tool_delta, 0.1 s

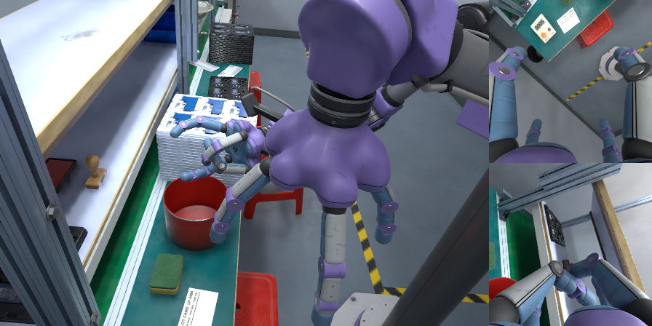R -75 469 579, -83 2 -56, -51 -46 73, 24, tips 0 36 116, -20 1 132, 0 80 179, -68 0 179. L 104 342 293, 0 100 0, -5 0 100, 195, tips 0 110 179, 110 0 179, 0 -110 179, -110 0 179. Camera 778, 5 62 78, 100 -8 0

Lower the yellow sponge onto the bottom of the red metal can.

R489474531501483514502t500498506i494499486m500500500r500500500 L500500500500500500500
